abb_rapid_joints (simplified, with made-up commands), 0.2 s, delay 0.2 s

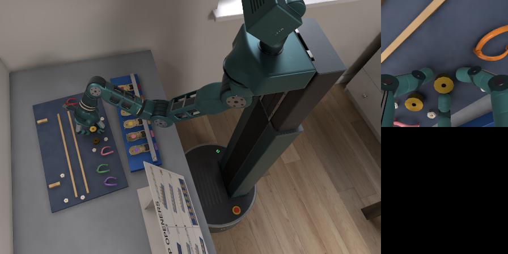R joints 25 38 79 31 -90 135, 587 -169 26, 0 0 -100, -88 -48 0, 38, tips 0 -27 153, 24 14 152, -24 14 153. Torso joints 579. Base. Camera 419 488 1135, -19 -46 -87, -97 24 9
MoveAbsJ [24.6,38.4,79.0,30.9,-90.3,134.8], v10, fine, tool0;
g_MoveTo 38.2;
Set_thumb [0.0,-27.2,152.5];
Set_index [23.7,13.7,152.5];
Set_middle [-24.0,13.8,152.7];
Set_torso [579.0];
Set_base [0.0,0.0,0.0];

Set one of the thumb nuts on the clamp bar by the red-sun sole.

MoveAbsJ [24.6,38.3,79.0,30.9,-90.2,134.8], v10, fine, tool0;
g_MoveTo 15.4;
Set_thumb [0.0,-17.2,151.0];
Set_index [14.2,8.0,150.5];
Set_middle [-13.4,7.8,150.8];
